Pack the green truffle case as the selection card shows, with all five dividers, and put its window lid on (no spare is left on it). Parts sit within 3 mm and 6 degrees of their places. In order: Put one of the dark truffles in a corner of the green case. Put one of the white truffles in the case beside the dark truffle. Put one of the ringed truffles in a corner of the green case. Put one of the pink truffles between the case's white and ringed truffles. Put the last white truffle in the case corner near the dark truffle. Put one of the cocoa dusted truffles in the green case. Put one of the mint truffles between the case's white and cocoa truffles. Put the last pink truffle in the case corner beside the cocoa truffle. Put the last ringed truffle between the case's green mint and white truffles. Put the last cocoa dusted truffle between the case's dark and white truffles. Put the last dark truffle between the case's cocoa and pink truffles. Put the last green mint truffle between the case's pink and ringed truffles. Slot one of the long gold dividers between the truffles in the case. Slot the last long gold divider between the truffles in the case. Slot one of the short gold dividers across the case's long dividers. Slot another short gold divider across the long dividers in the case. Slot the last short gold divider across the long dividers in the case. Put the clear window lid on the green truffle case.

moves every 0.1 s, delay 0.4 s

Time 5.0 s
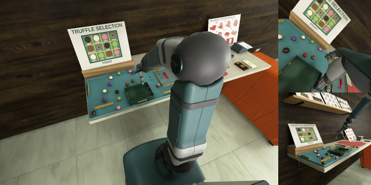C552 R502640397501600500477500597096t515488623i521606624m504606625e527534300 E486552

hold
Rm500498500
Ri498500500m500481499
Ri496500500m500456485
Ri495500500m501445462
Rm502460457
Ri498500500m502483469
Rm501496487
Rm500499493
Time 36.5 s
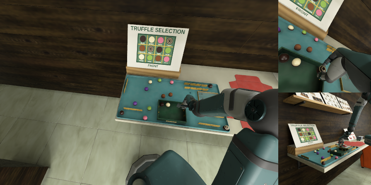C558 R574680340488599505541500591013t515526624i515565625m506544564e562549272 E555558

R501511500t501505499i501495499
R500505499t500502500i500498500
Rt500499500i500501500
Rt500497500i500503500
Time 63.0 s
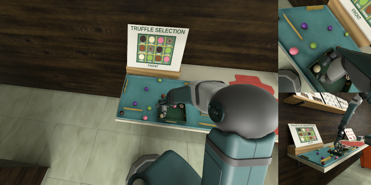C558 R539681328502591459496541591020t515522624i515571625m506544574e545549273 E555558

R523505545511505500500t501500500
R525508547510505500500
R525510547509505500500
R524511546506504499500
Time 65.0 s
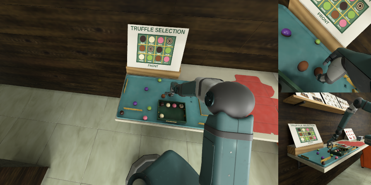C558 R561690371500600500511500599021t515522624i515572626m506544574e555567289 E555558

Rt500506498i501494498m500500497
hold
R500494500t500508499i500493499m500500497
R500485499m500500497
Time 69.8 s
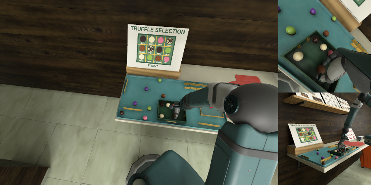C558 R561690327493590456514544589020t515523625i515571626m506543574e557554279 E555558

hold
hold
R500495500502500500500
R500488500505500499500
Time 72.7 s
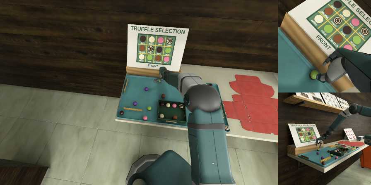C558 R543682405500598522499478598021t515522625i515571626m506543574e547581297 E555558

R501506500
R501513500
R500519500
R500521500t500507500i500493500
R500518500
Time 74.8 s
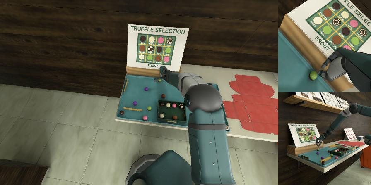C558 R543678403500598522499478598000t516535623i516557624m506543567e547577295 E555558

Rt500505500i501494500
R500500500t500496500i500499500
R500503503t500483500i499519499
R500506507i499516499
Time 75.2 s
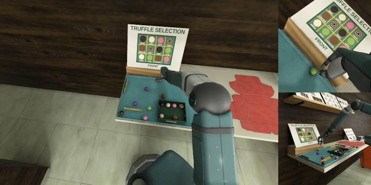C558 R543676398500598519500481598000t515536624i516558626m506543574e547572292 E555558

R499511513501500500500i499515498
R499515517502500500500
R499514515502500500500
R499510510502500500500
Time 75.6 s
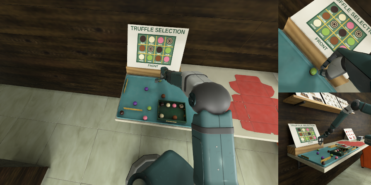C558 R543676399500598520500480598003t515533624i516558627m506543574e547573293 E555558

R499504505
hold
hold
hold
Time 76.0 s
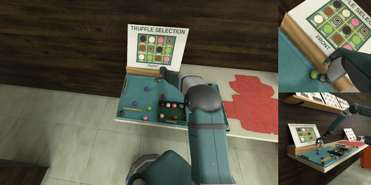C558 R543681405500598521499479598022t515521624i515572625m506543574e547581296 E555558

R501506499
R501514499
R500520500
R500521500t500505500i500496500
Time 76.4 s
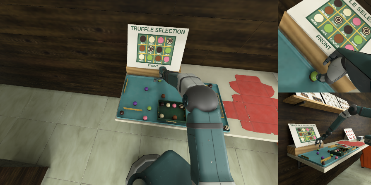C558 R543682406500597522499478597022t515521624i515573625m506543574e547583297 E555558

R500517500
R500511500t500505500i500496500
R500504500t500504500i500496500
Rt500499500i500496500
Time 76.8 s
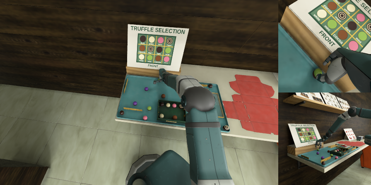C558 R543689406500598522499478598022t515521624i515573625m506543574e547586299 E555558

Ri500496500
Ri500495500
Rt500504499i500498499
Rt500508498i501495498m500500497
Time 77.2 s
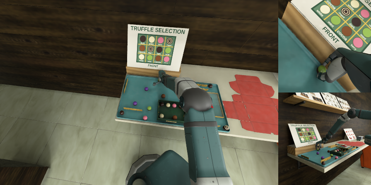C558 R543693406500597522499478597015t515525625i515568625m506543574e547590300 E555558

R500497499t500508499
R500491500t500506499m500500497
R500479499i500495499m500500497
R501467498m500500497
R501464491499500500500m500500497
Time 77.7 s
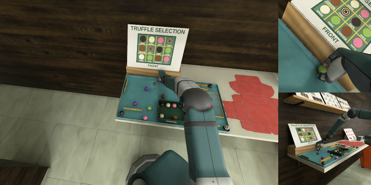C558 R543693406500597522499478597014t515526624i516566625m506543573e547590300 E555558

R502471480497500500500
R503480468496501500500m500500497
R504490457494501500500
R505495451493501500500
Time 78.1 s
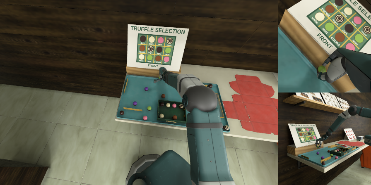C558 R543682405500597523499477597013t515526624i515566625m506543569e547583298 E555558

R505497449493501500500m500501498
R505498449493501500500
R505498448493501500500
R506499448493501500500
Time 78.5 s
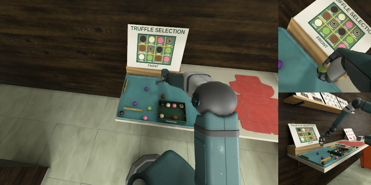C558 R544675390500599516500484599013t515526624i515566625m506544566e548568290 E555558

R506501448494501500500
R505504448495501500500
R505507448496501500500
R505509450497501500500
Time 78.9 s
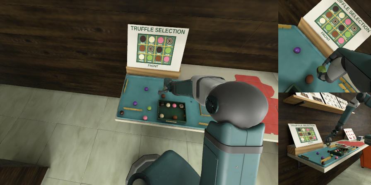C558 R546674367500600508502492600014t515526624i515566625m506544564e549556281 E555558

R505510454498501500500
R504509463498501500500
R503506475
R502504486499501500500
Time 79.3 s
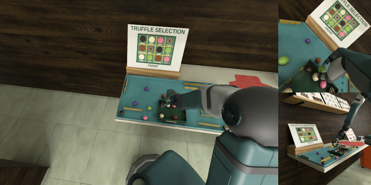C558 R548676344500600502504498600014t515526624i515566625m506545564e549548272 E555558

hold
hold
hold
R500507500
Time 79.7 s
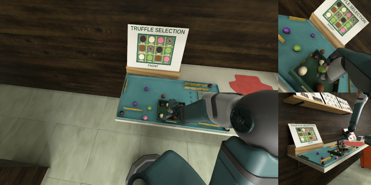C558 R549679330500600500505500600014t515526624i515566625m506544564e550545268 E555558

R500515500
R499522500
R499525500
R500520499
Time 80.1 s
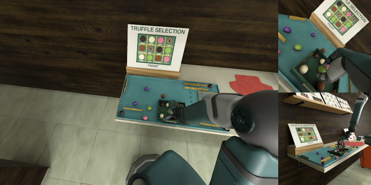C558 R550680329500600500505500600014t515526624i515566625m506545564e550545268 E555558

R500511499t501504499i501496499
R500505500t500501500i500499500
R500501500t500499500i500501500
Rt500498500i500503500
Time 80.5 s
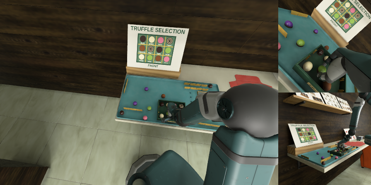C558 R549689329500600500505500600014t515526624i515566625m506545564e551551275 E555558

Rt500498500
hold
hold
R500500501497500500500
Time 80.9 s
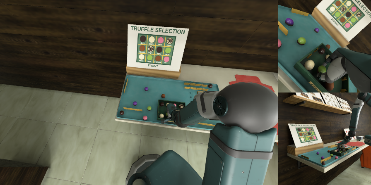C558 R549691329500600500505500600016t515525624i515567625m506545564e551553278 E555558

R500500501494500500500
R501499502490500500500m500500501
R501498503486500500500i500501500m500499503
R501498504484500501500m500500506
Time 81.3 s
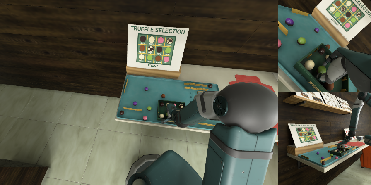C558 R549691329500600499505501600018t515523624i515569625m506545564e551553278 E555558

R501498503484500501500i500501500m500500506
R501498502484500501500i500501500m500500506
R501498500484500501500m500499504
R500499497484500501500m500500502
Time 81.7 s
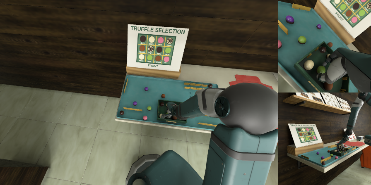C558 R550691330499598482505518598018t515523624i515569625m506544566e551552277 E555558

R499499495485500501500m500500501
R499499494489500500500
R499499494493500500500m500500501
R500499496496500500500
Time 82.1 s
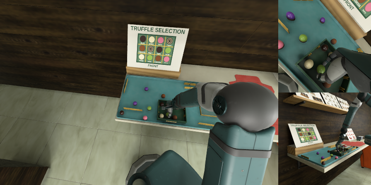C558 R550690329498591459505541591019t515523624i515571625m506543573e551554279 E555558

hold
hold
hold
R500495500503500500500
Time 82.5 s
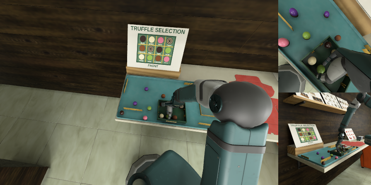C558 R549689326497584446504554584019t515523624i515571625m506543574e551556281 E555558

R500489500505500500500
R500481500509500500500
R500475500513500499500
R499474498515500499500
R497478497516500500500t500498500i500502500
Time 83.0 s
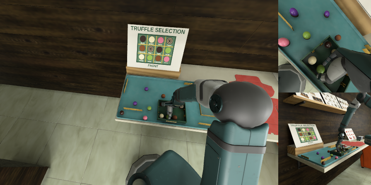C558 R549689326497585447505553584019t515523624i515571625m506543574e551555280 E555558

R489485497514499500500
R479492497510499501500t500498500
R466500497505499503500
R456506497501498504500
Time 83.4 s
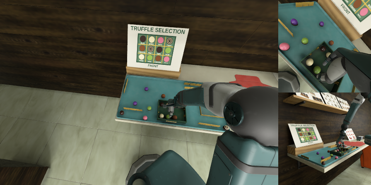C558 R549679327498593463505537593019t515523624i515571625m506543574e550546270 E555558

R450509497500496504500
R449510497500495504500
R451511496500494503500
R456511496500493502500
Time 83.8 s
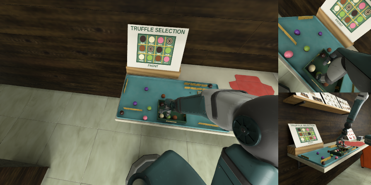C558 R540675326496597478503522597022t515521624i515573625m506543574e546542264 E555558

R468509497500494501500
R479506498500496501500
R489503499
hold
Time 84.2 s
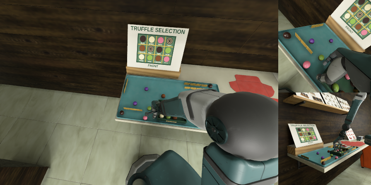C558 R520680325493597477495522597022t515521624i515573625m506543574e537545268 E555558

hold
hold
hold
hold
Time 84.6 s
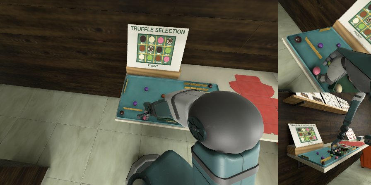C558 R510683324494597477488522597022t515521624i515573625m506543574e532547269 E555558

hold
R499500499
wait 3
R500506500
R499513501
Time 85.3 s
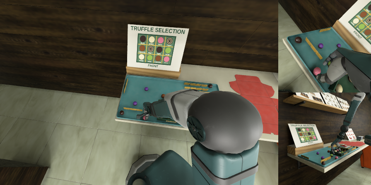C558 R510683324494597477488522597022t515521624i515573625m506543574e532547269 E555558

R499519501500499500500
R499521500t500505500i500497500
R500517499
R500511499t500505500i500497500
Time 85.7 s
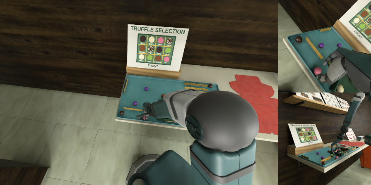C558 R510684324494597477488522597022t515521624i515573625m506543574e532548270 E555558

Rt500504500i500497500
Rt500499500i500497500
Ri500497500
Ri500496500
